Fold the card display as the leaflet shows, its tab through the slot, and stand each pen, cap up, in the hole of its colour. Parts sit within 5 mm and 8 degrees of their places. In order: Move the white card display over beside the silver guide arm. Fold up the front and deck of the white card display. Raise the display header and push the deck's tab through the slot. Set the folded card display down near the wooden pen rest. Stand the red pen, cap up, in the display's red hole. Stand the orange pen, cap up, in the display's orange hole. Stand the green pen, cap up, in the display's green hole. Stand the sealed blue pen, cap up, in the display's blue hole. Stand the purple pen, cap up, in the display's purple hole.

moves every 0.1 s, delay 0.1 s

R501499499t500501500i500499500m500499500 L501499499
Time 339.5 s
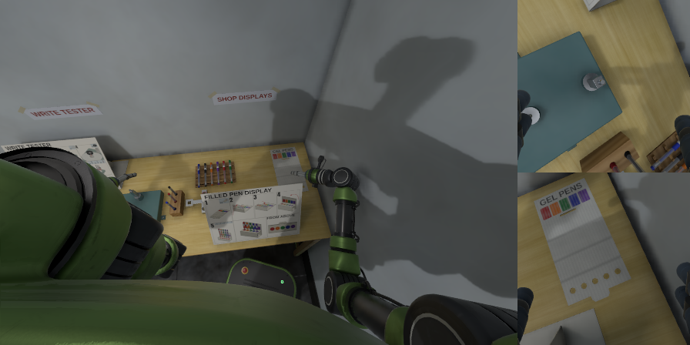C560 R562697362500587549599508485126t500425646i512574647m488574647e563655247 L356694342486592536544473586126t500575645i512426647m488426647e434653271

R499495502501498499500t500502500 L504501500
R495489507503494497500t500511504i500492503m500492503 L510504501500501500500
R491483511505491494500t500503500i500496500m500496500 L515507502500502500500
R488479511506488492500t500504499i500496499m500496499 L518508502500503500500
R486478508506487492500t500507498i500492498m500492498 L515506502
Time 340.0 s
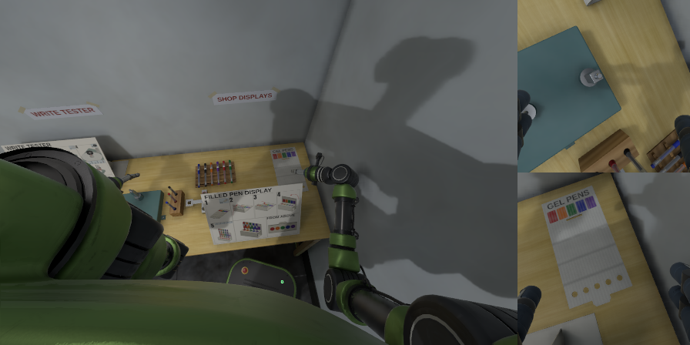C560 R559693365501585553600503494119t500432647i512567648m488567648e563654250 L360696343487592536546473585126t500575645i512426647m488426647e437654270

R484477504506486492500t500509499i500491499m500491499 L509503501
R483478501507486492500t500510500i500489500m500489500
R482478499508486491500t500503500i500497500m500497500
R482480497508486491500t500513501i500490501m500490501
R482480495507486491500t500503500i500497500m500497500
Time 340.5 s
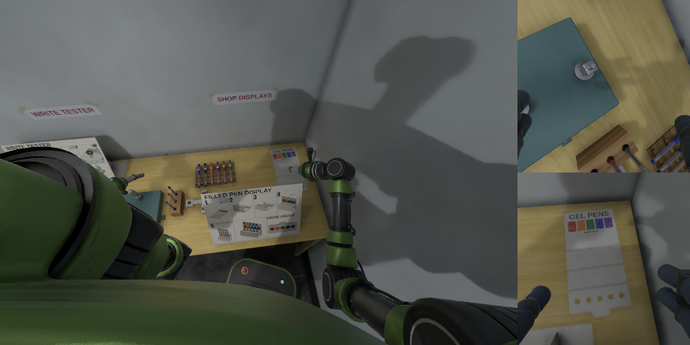C560 R551684367500579561598490514095t500444646i512556647m488556647e562654250 L362698343488592536547473584126t500575645i512426647m488426647e438654270

R483480495507486491500t500509499i500489499m500489499
R482481494507486491500t500508499i500490499m500490499
R482481494508486491500t500510500i500489500m500489500
R481481493508486492500t500512500i500488500m500488500
R481481492508486492500t500512500i500488500m500488500
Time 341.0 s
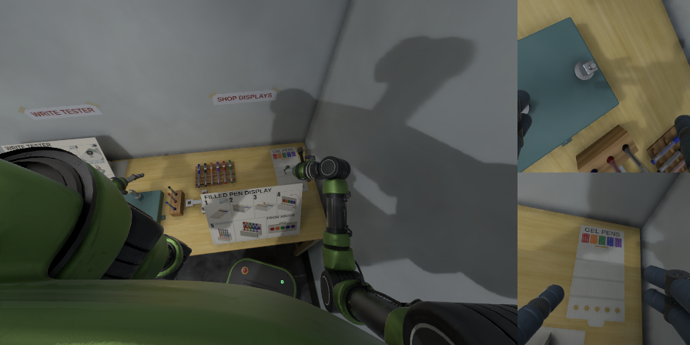C560 R544675365496572569591474532066t500458646i512541647m488541647e561654248 L362698343488592536547473584126t500575645i512426647m488426647e438654270

R482480493507486492500t500512500i500488500m500488500
R482480493507486491500t500512500i500488500m500488500
R482480493508486491500t500508498i500494499m500494499
R481481493508486491500t500517495i500488497m500488497
R482481492508486491500t500506500i500495500m500495500
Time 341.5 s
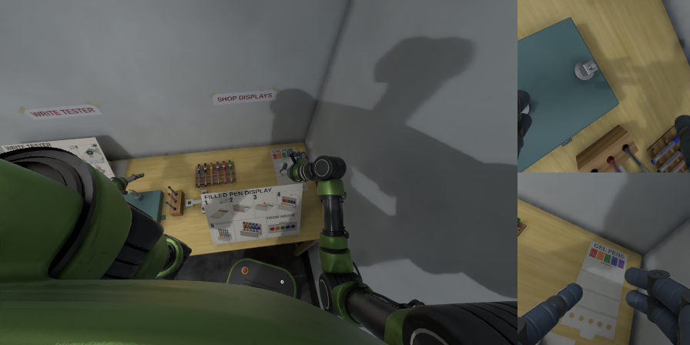C560 R536668363491565575580460544037t500473645i512527646m488527646e560655248 L362698343488592536547473584126t500575645i512426647m488426647e438654270

R482482492507487492500t500509501i500490501m500490501
R484483493507488493500t500498501i500501501m500501501
R488487495505491495500t500512496i500491497m500491497
Rt500503500i500496500m500496500
R498496498t500501502i500497501m500497501
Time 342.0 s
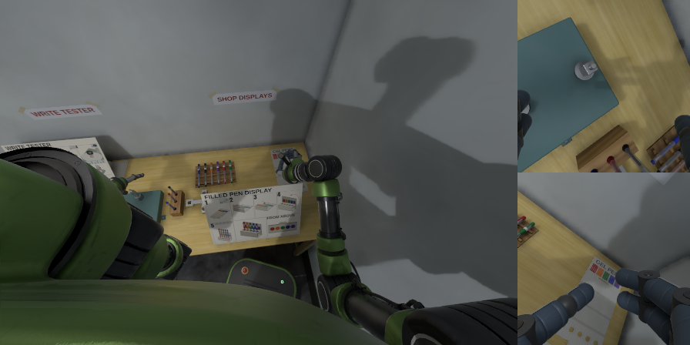C560 R529661361484559579567448553015t500485643i512517645m488517645e559655247 L362697343488592536547473584126t500575645i512426647m488426647e438654270

R500499498500499499500t500498503i500499502m500499502
Rt500507498i500495499m500495499
Rt500518492i500486495m500486495
Rt500498500i500500501m500500501
R501499499i500504502m500504502
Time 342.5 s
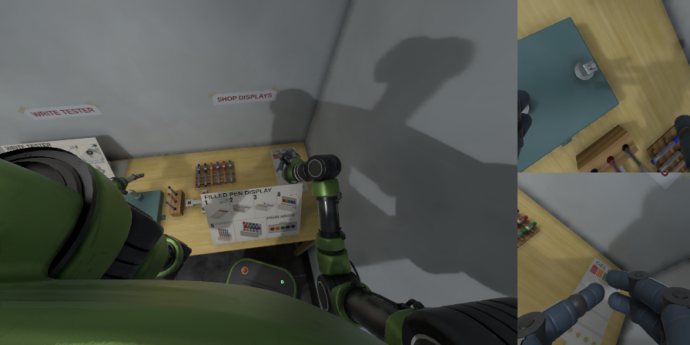C560 R529661360484559579566447554000t500495641i512508644m488508644e559655248 L362698343488592536547473584126t500575645i512426647m488426647e438654270

R501499498 L501499498
R502498498 L501498498
Rt500499501
L501498498
hold
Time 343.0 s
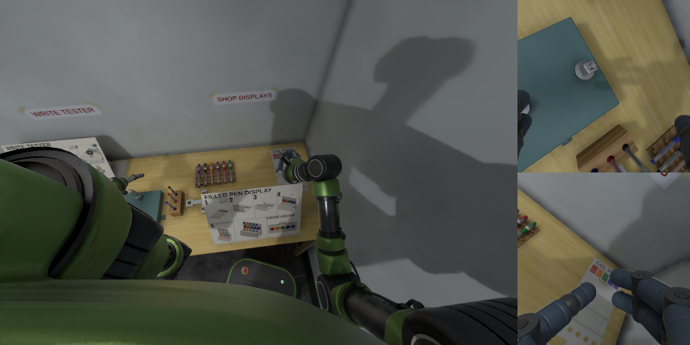C560 R529661360484559579566447553013t500484646i512514647m488514647e559655248 L362697343488592536547473584126t500575645i512426647m488426647e438654270

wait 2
R501497498 L501496499
R501490498e500491499 L501489499e500491500
R501482498e500482499 L501481499e500482500
R501477499e500476499 L500477499e500476500
R500480498e500479499 L500480498e499478500
L500487498
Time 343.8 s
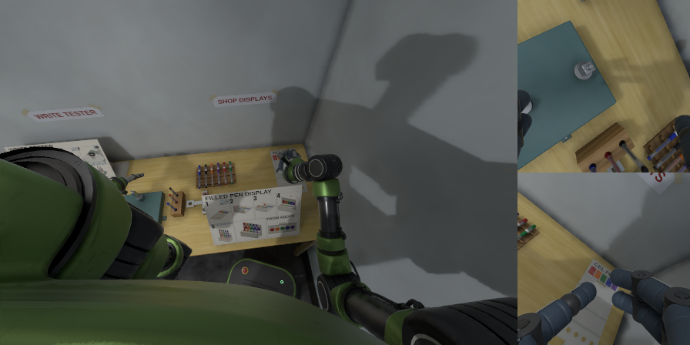C560 R529660360484559579566447553013t500485646i512514647m488514647e559654248 L362697343488592536547473584126t500575645i512426647m488426647e438653270

hold
R501498499 L501498499
hold
hold
hold
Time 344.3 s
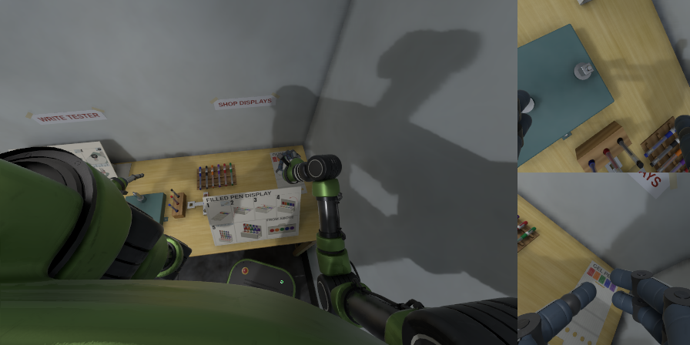C560 R529661360484559579566447554013t500485646i512514647m488514647e559655248 L362697343488592536547473584126t500575645i512426647m488426647e438654270

hold
B506500505
B516501514
B527502524
B537504532
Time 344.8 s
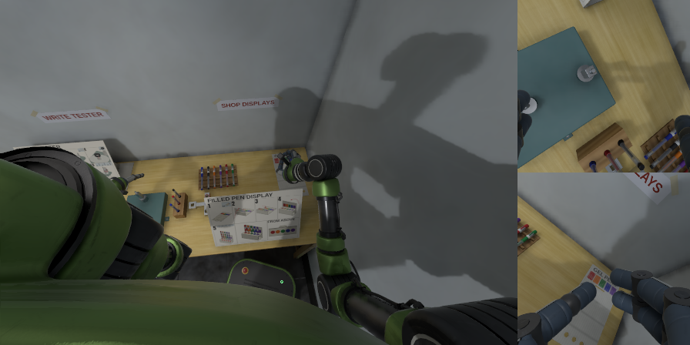C560 R529660361484559579566447553013t500485646i512514647m488514647e559655251 L362697344488592537547473584126t500575645i512426647m488426647e438654273

B546505539
B552505544
B554505548
B555506549
B553506547
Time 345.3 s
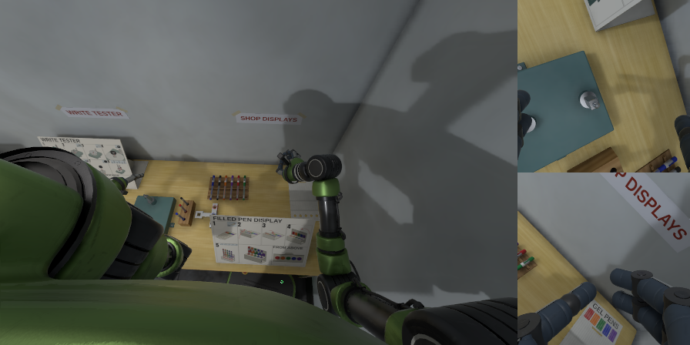C560 R529661360484559579566447554013t500485646i512514647m488514647e558655247 L362697343488592536547474584126t500575645i512426647m488426647e437654269

B549505543
B542504537
B534504530
B524503521
B513501512
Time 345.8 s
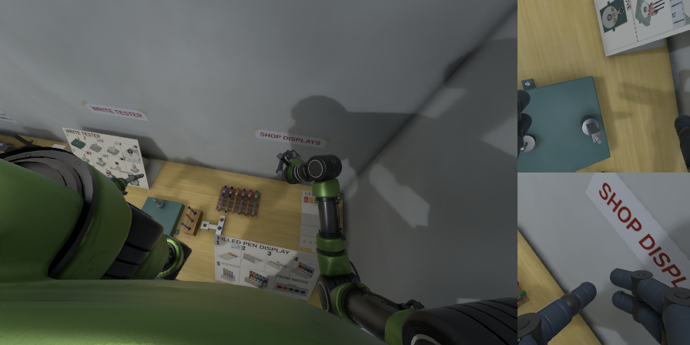C560 R529661359484560579566447554013t500485646i512514647m488514647e559655245 L362697342488593536547474584126t500575645i512426647m488426647e438654268

hold
hold
hold
hold
hold
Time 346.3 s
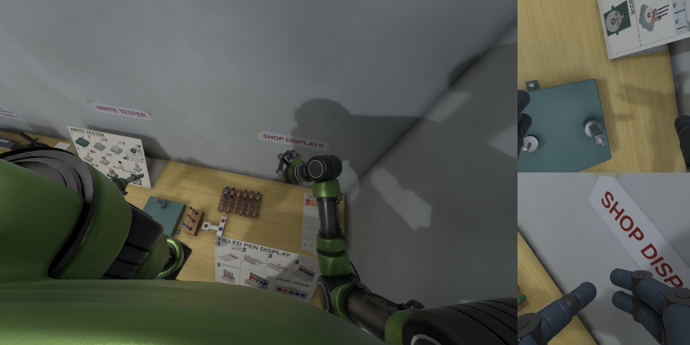C560 R529660360484559579566447553013t500485646i512514647m488514647e559655249 L362697343488592536547473584126t500575645i512426647m488426647e438654271

hold
hold
hold
hold
hold
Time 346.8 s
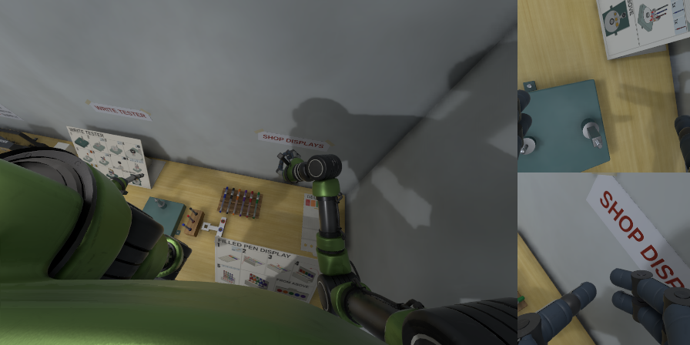C560 R529660360484559579566447554013t500485646i512514647m488514647e559655247 L362697343488592536547473584126t500575645i512426647m488426647e438654269

hold
hold
hold
R509510497499497497500 L518502500500505501500
R517522493499494495500 L537504500499510501500
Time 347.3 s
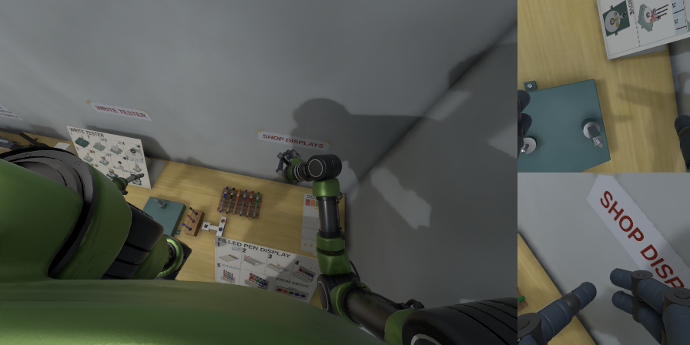C560 R529661360484560579565447554013t500485646i512514647m488514647e559655247 L363697343488592536548473584126t500575645i512426647m488426647e439654269

R528536490498491491500 L555507501499516502500
R536546488498489489500 L564507502499518502500
R541551487497487487500 L568508502499520502500
R542553486496486487500 L568509502499520502500
R543550485494485487500 L568510502498520502500
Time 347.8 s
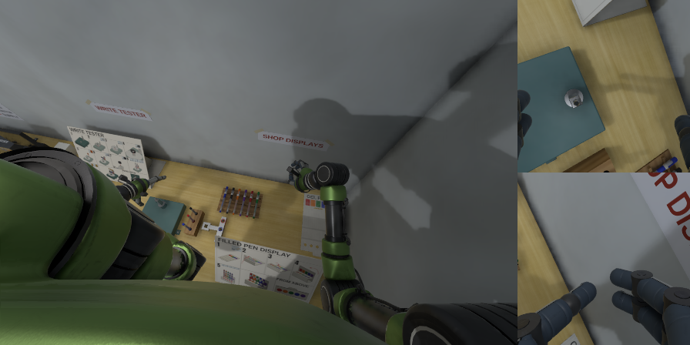C560 R543680356481565574546440565013t500485646i512514647m488514647e561655243 L388701345494593537568477569126t500575645i512426647m488426647e451656264

R543546485493485487500 L567510502499520502500
R539534486492486489500 L567509501499520502500
R532522489492486489500 L568509500499520502500
R520511492498478481500 L568508500499520502500
R510504496505467472500 L568508499499521502500
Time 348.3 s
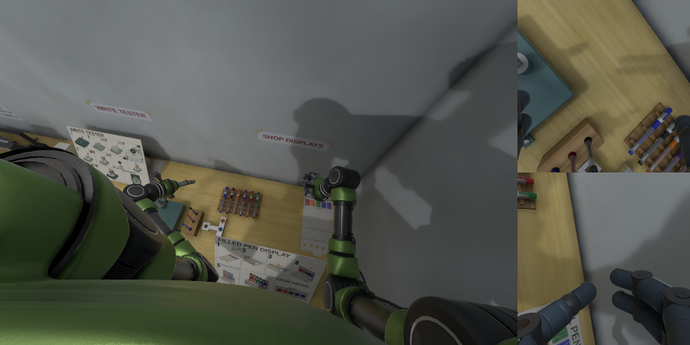C560 R558694351478575562518440578013t500485646i512514647m488514647e562655245 L417705346501594535586481547126t500575645i512426647m488426647e460655255

R502501498511459466500 L567509498499521502500
R500499499513455463500 L567509497499521502500
R499499498513454462500 L567509496499520502500
R500499498513454462500 L567509496499521501500
R500499498513454462500 L567510494499521501500
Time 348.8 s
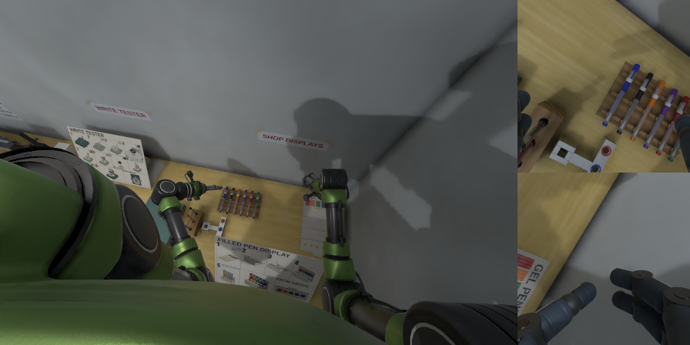C560 R559694351477576561441439553013t500485646i512514647m488514647e561655241 L446709345507595532597486520126t500575645i512426647m488426647e461654246

R501501498512456464500 L568510494500521501500
R505507498507465475500 L568510492500521502500
R511515497500476486500 L567510491500520502500
R517524496493482495500 L567510490499520502500
R521531496489484499500 L567510490499521501500
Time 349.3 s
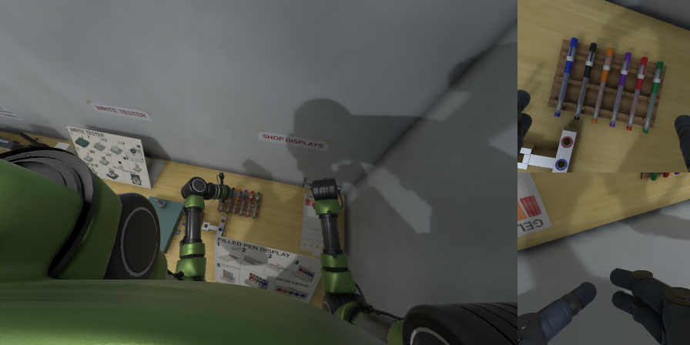C560 R562699351474579555408462511013t500485646i512514647m488514647e560656236 L474714343513595528599490490126t500575645i512426647m488426647e455654243

R523534495487483500500 L567509489500521501500
R525535495487483500500 L567510488500521501500
R525535494487482500500 L567509487500520501500
R525535493487482500500 L566510485500521501500
R525535493487482500500 L566510484501520501500
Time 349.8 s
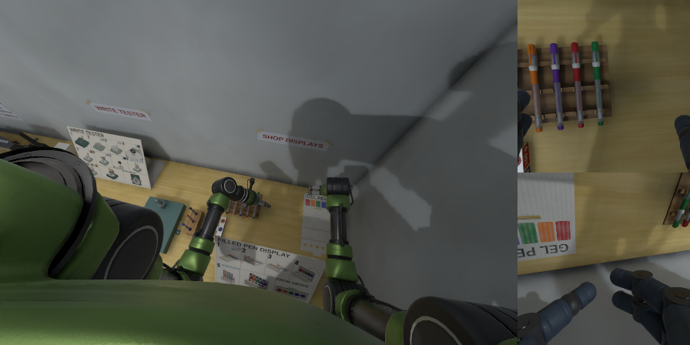C560 R571714348462587531408462494013t500485646i512514647m488514647e562655244 L503718337517596523592493461126t500575645i512426647m488426647e450655250

R526535493487482500500 L566510483501521501500
R525534493487482501500 L566511482501520501500
R525534492487481500500 L565511481501520501500
R525533492487481500500 L564512479501520501500
R525532491487482500500 L564513478501520501500
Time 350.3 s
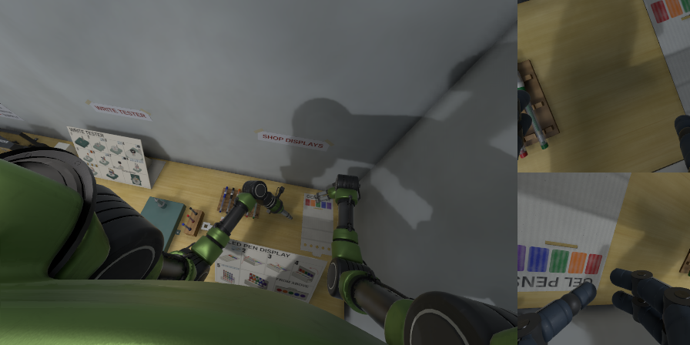C560 R581728345457590505411459478013t500485646i512514647m488514647e566653255 L527723330521596519578496438126t500575645i512426647m488426647e452656260

R522528492489484500500 L563515476501520501500
R517523492491487500500 L561516474502520500500
R511514495494491500500 L558518470503520500500
L556520468503519499500
L553523465503519498500
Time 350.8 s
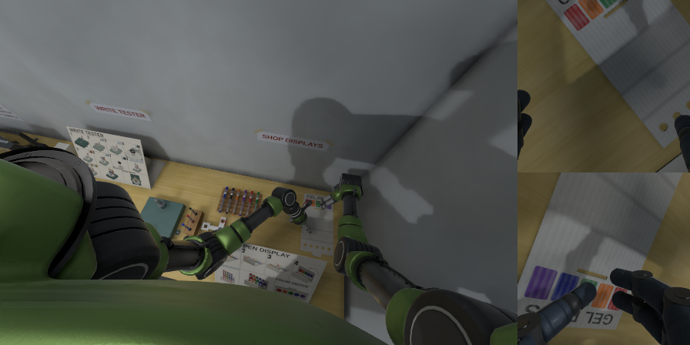C560 R589738341458589483417454467013t500485646i512514647m488514647e572648269 L556731318524596516555500416126t500575645i512426647m488426647e467654272

L550525464504518497500
L545525464504517497500
L538523467504515497500
L525515477
L512507487501505499500
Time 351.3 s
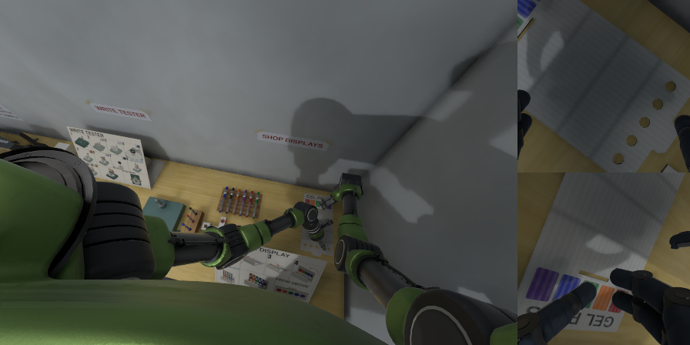C560 R589738341458589483417454467013t500485646i512514647m488514647e572648269 L574741305531594515534504406126t500575645i512426647m488426647e482650277

hold
hold
hold
L499499500
hold
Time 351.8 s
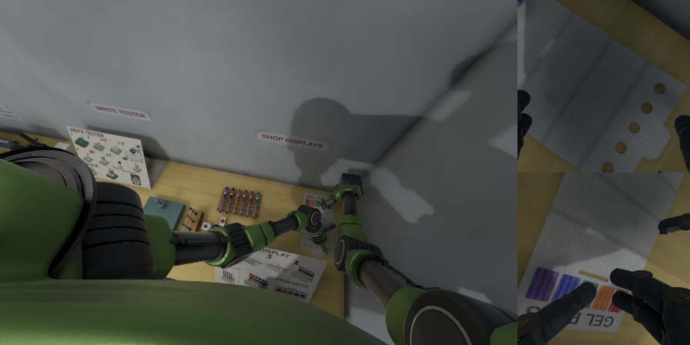C560 R589738341458589483417454467013t500485646i512514647m488514647e572648269 L575741304531594514533503406126t500575645i512426647m488426647e483649277

hold
R498500500
hold
hold
hold
hold
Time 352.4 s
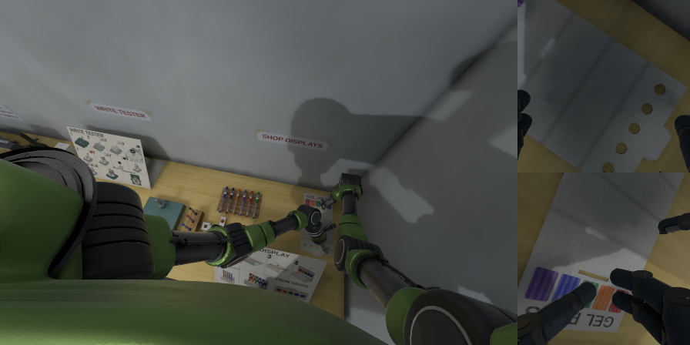C560 R588738342458589483417454467013t500485646i512514647m488514647e572648269 L575741304531594514533503406126t500575645i512426647m488426647e483649277

L500508500
L501516501
L501522501
L501523501
L501520501
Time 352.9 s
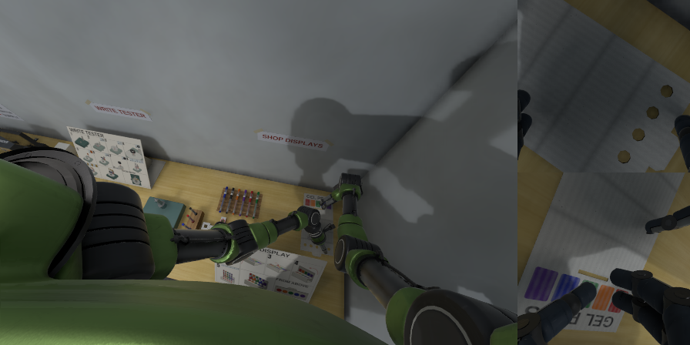C560 R588738342458589483417454467013t500485646i512514647m488514647e572648269 L576748304531594514533503406126t500575645i512426647m488426647e489647280

L499515501500501500500
L493508502500504500500
L485505504500508500500
L475504507500514500500
L467504510500519500500t500498501
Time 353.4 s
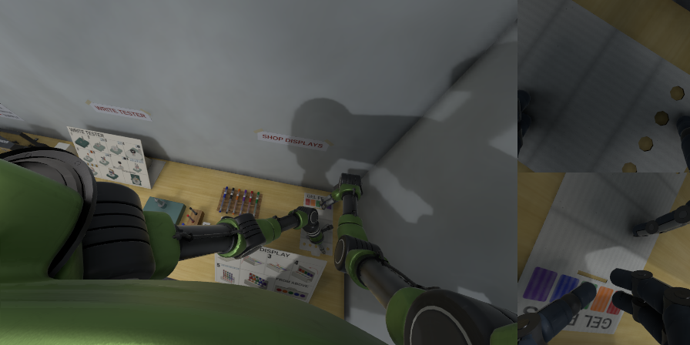C560 R588738342458589483417454467013t500485646i512514647m488514647e572648270 L574751306533594512525503403126t500577645i512426647m488425646e491645284

L463504512500521500500
L462504513500522501500t500497501m500502501
L462504514500523501500t500496502
L461504515500523501500
L461504515500523501500t500496502
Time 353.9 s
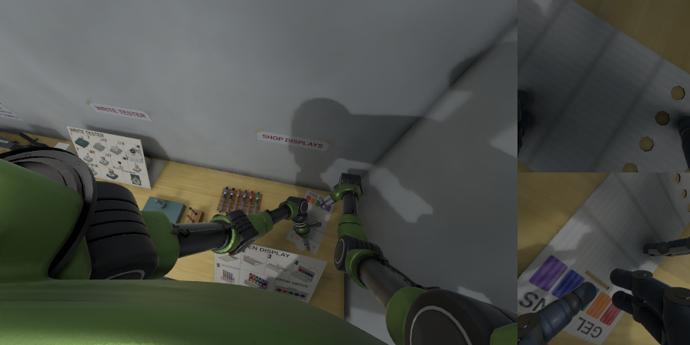C560 R588738342458589483417454467013t500485646i512514647m488514647e572648270 L561751312536593501494504400126t500577645i512426647m488425646e486646287

L461504514500523501500t500495502
L462504514500523502500m500503501
L462504513500523502500t500495502
L463504511501523501500
L464504508501523501500m500505502
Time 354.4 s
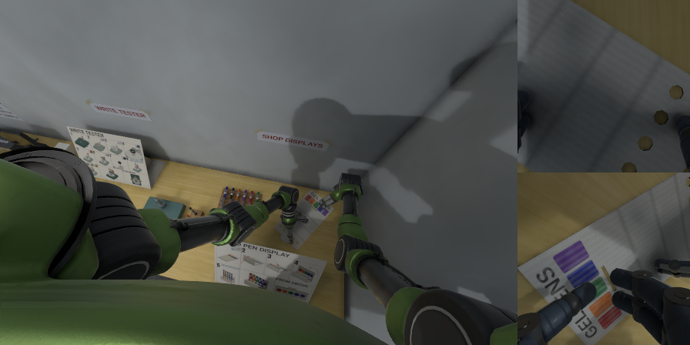C560 R588738342458589483417454467013t500485646i512514647m488514647e572648270 L546751318534593489463503407126t500576645i512426647m488424646e485644293

L466504505501523501500t500495502
L469504503501523501500
L474504501501520501500m500506503
L479504499501516501500m500507503
L485504498501511501500m500508503
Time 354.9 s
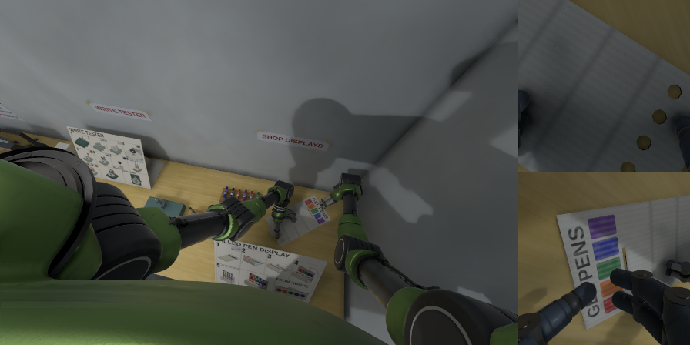C560 R588738342458589483417454467013t500485646i512514647m488514647e572648270 L536751320529593480438503422126t500574646i512426647m488423646e484644296

Lm500509503
Lt500497501
Lm500510504
Lm500511504
Lt500498501
R499504500 Lm500512504
R500513502 L496504498501501500500m500513505
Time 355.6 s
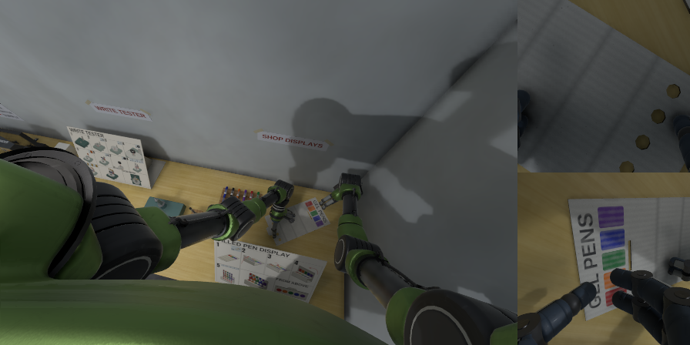C560 R588738342458589483417454467013t500485646i512514647m488514647e572648270 L534751320528594479434502425126t500574646i512426647m488423645e484644296

R501522503500501500500 Lt500498501
R501527504 Lt500498501m500513505
R501524503 Lt500498501
R500518502 Lm500513504
R497511499 Lm500513504
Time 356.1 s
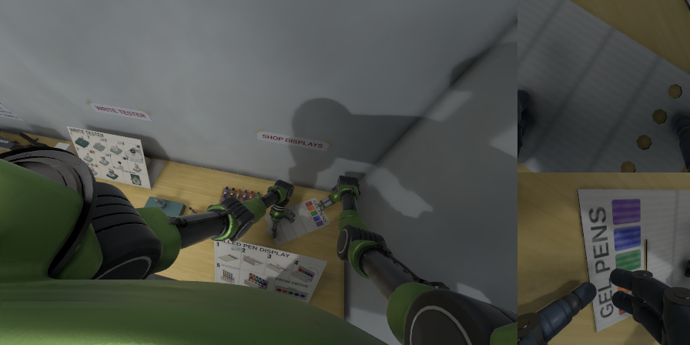C560 R589748343457589483417454468013t500485646i512514647m488514647e575643279 L535751320528594479434503425126t500575646i512426647m488425646e484644295

R494506498 Lm500513504
R491502496 Lm500514504
R489501495t500498501
R489500494t500497501
R492497496
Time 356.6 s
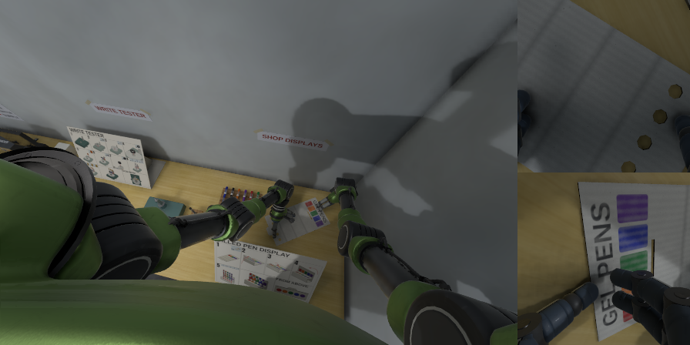C560 R587750343458589483417455467012t500486645i512514647m488514647e574644277 L535751320528594479434503425126t500575645i512426647m488425646e484644295

R494494496t500498501
R495489497 Lm500514505
R494479497
R492467496t500503499
R486457494t500504499
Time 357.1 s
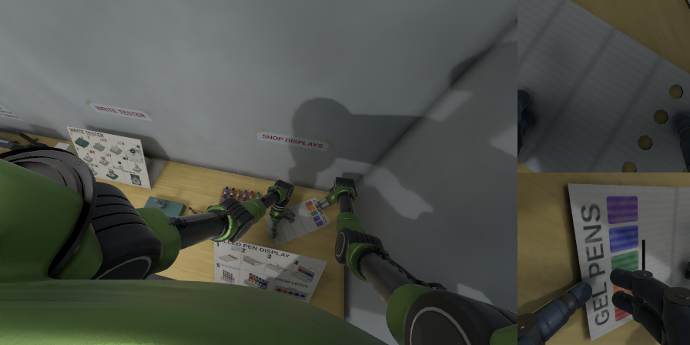C560 R585745342458589483417455468018t500480647i512514647m488514647e571647271 L534751320528594480434504425126t500576645i512426647m488426647e483644295

R480453492t500506498
R473454489t500507498 Lt500496501
R467457487t500508498
R460462484t500509498
R455468482t500509498
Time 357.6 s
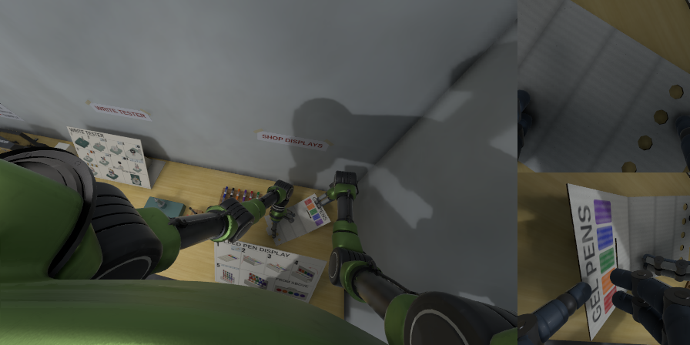C560 R578726339459590484416456467016t500481646i512514647m488514647e565652258 L534751320528594480434504425126t500576645i512426647m488426647e483644295

R450476480t500507498
R448484479499500502500 Lt500495502
R449491480t500499501
R453496482t500496502
R461500485t500494503 Lt500495503
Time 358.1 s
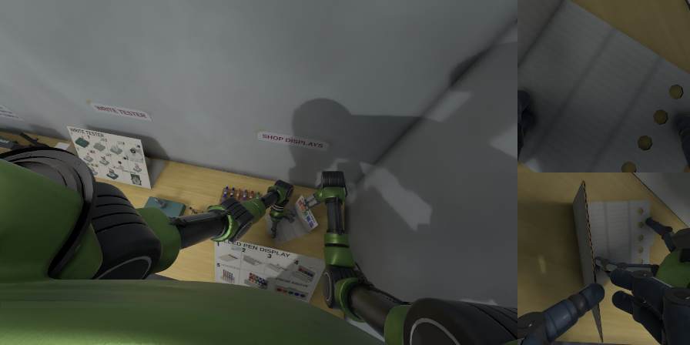C560 R559717332458590484417455468005t500492643i512514647m488514647e561655248 L535751320528594480434504425126t500576645i512426647m488426647e484644295

R470502487t500493503
R483498493
R496489498
R514483505
R534483510 Lm500514504
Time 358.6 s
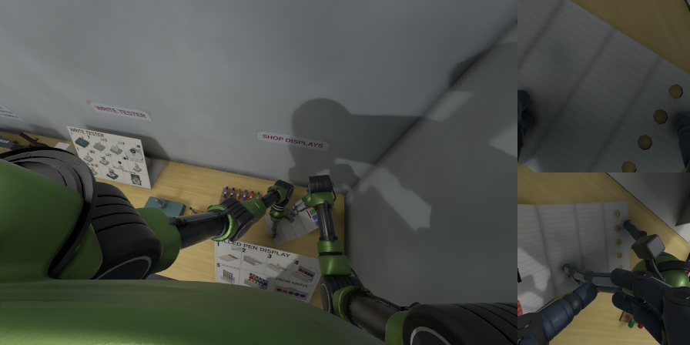C560 R550716328458589484417455468012t500485646i512514647m488514647e560655246 L535751320528594479434503425126t500575646i512426647m488426647e484644295

R550491515
R559502517
R557513516499500502500t500497500i500502500m500502500
R549522513498500505500
R540527511497500509500t500496500i500504500m500504500
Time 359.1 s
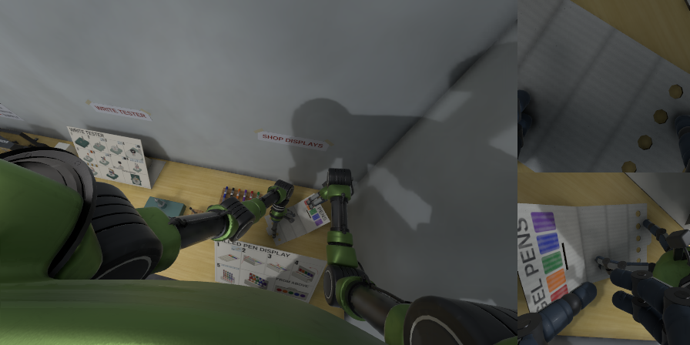C560 R571715335456588483418452468015t500484646i512515647m488515647e565653255 L535751320528594479434503425126t500576646i512426647m488426647e484644295

R536530510496500511500
R528525508497500509500 Lt500494501
R517515505498500505500
hold
Lt500494502
